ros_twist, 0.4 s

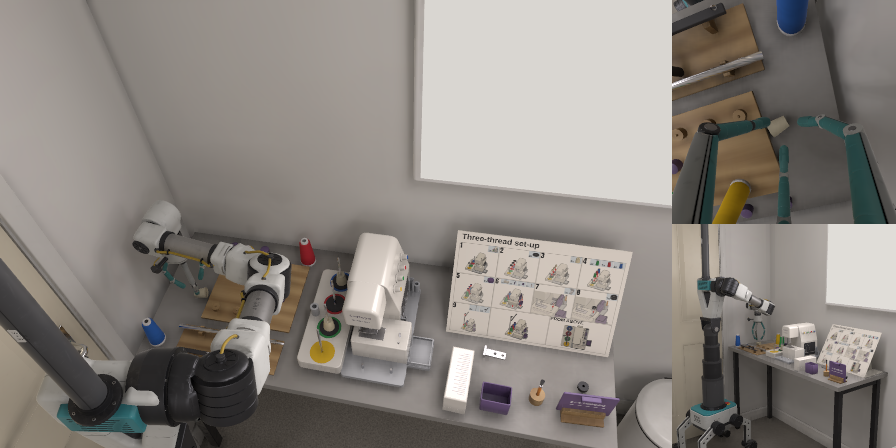R 561 99 816, -4 -2 -100, 84 54 -4, 48, tips 0 -30 199, 26 15 200, -26 15 200. Base. Camera -417 -512 2281, 63 11 -77, 6 -99 -9

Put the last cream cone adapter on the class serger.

twist: {linear: {x: -0.001, y: 0.001, z: -0.003}, angular: {x: 0.00, y: 0.01, z: 0.00}}
gripper: {position: 0.048}
thumb: {thumb_x: 0.000, thumb_y: 0.000, thumb_z: 0.000}
index: {index_x: 0.000, index_y: 0.000, index_z: 0.000}
middle: {middle_x: 0.000, middle_y: 0.000, middle_z: 0.000}
cmd_vel: {linear: {x: 0.000, y: 0.000}, angular: {z: 0.000}}
